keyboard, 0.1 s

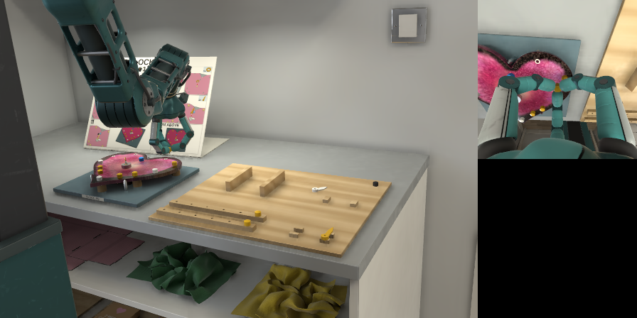R -200 382 1230, 0 100 -1, 56 -1 -83, 9, tips 0 -13 136, 11 6 136, -11 7 136. Base. Camera 1314, -2 32 95, 100 7 0

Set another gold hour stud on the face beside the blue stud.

> a5 f4 w10 x9
